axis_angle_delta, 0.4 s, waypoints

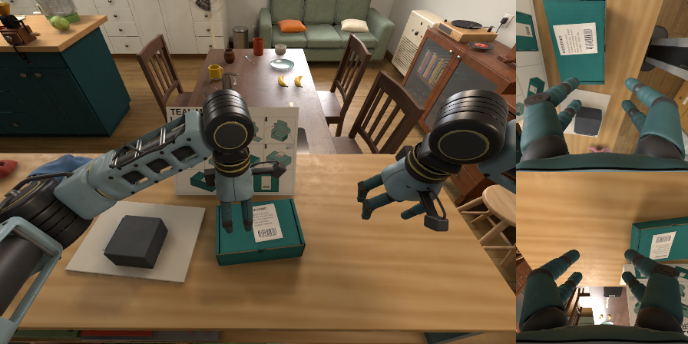R 403 -251 283, 17 0 -98, 0 100 0, 60, tips 18 -38 131, 19 39 131, -19 39 131, -19 -39 131. L 410 42 257, 0 0 -100, -99 -11 0, 62, tips 19 39 131, 19 -39 131, -19 -39 131, -19 39 131. Base. Head 0 47. Camera 134 -1 670, 68 0 -73, 0 -100 0

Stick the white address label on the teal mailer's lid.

done
